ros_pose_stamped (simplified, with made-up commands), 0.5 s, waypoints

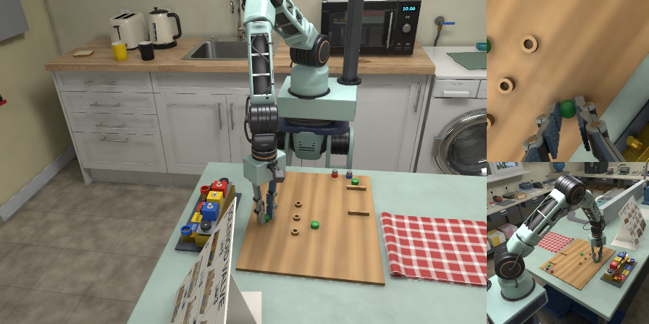R 555 -48 33, 1 0 -100, 79 -61 1, 21. Base. Camera 1386 148 709, -82 -25 -51, -26 96 -5
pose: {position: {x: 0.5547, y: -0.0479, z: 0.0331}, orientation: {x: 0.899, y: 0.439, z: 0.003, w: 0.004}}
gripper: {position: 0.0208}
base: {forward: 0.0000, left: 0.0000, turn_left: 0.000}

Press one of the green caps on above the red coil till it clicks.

pose: {position: {x: 0.5536, y: -0.0523, z: 0.0580}, orientation: {x: 0.899, y: 0.439, z: 0.003, w: 0.004}}
gripper: {position: 0.0000}
base: {forward: -0.0004, left: -0.0002, turn_left: 0.000}
